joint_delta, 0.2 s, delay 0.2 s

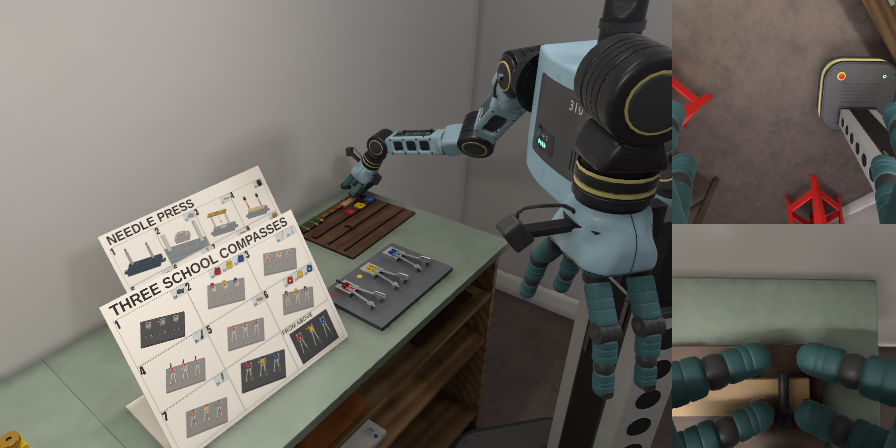R joints -5 40 32 56 33 -48 96, 344 -725 21, 32 -38 -87, -76 -65 0, 12, tips 19 -14 109, 19 14 109, -19 14 109, -19 -14 109. L joints 20 120 -6 105 -58 97 -80, 352 447 469, 0 0 -100, 0 -100 0, 112, tips 19 66 131, 19 -66 131, -19 -66 131, -19 66 131. Torso joints 793. Base. Camera 622 794 814, -12 -85 -51, -98 17 -5

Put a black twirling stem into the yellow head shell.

R501500499499500501500488t500509500i500492500m500491500r500509500 L499500501500500500500500 B500500500
